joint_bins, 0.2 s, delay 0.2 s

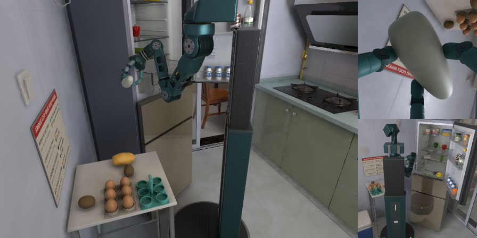R joints 43 32 131 48 -110 -131, 464 -100 1218, 38 67 -63, -85 53 5, 55, tips 0 -35 151, 36 21 152, -28 16 151. Torso joints 767. Base. Camera 16 1031 1529, 14 -90 -42, -99 -14 -2

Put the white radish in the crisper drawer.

150 137 140 130 128 127 70 128 128 128 128 129 128 128 128 128 128 128 128 128
